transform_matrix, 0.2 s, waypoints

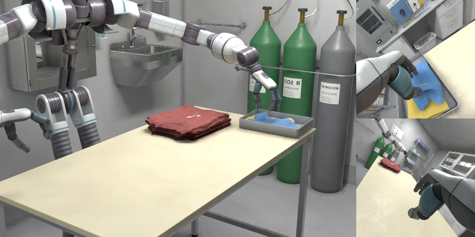R 576 -609 183, 18 46 -87, 30 81 50, 60, tips 21 18 153, 30 98 155, 6 98 155. L 782 519 112, 0 1 -100, -100 -9 0, 44, tips 21 -26 153, 30 -90 155, 5 -90 154. Base. Camera 2035 -1505 764, -64 71 -29, 74 67 0
right matrix: -0.938 0.299 0.175 0.576 0.347 0.815 0.465 -0.609 -0.004 0.496 -0.868 0.183; gripper: 0.060; thumb: 0.021 0.018 0.153; index: 0.030 0.098 0.155; middle: 0.006 0.098 0.155
left matrix: 0.089 -0.996 -0.003 0.782 -0.996 -0.089 0.008 0.519 -0.008 0.003 -1.000 0.112; gripper: 0.044; thumb: 0.021 -0.026 0.153; index: 0.030 -0.090 0.155; middle: 0.005 -0.090 0.154
base: 0.000 0.000 0.000

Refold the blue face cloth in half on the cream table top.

right matrix: -0.938 0.299 0.175 0.577 0.347 0.815 0.465 -0.609 -0.004 0.497 -0.868 0.183; middle: 0.006 0.098 0.154
left matrix: 0.040 -0.999 -0.003 0.780 -0.999 -0.040 0.008 0.516 -0.008 0.003 -1.000 0.106; gripper: 0.034; thumb: 0.021 -0.030 0.153; index: 0.030 -0.086 0.155; middle: 0.005 -0.087 0.154
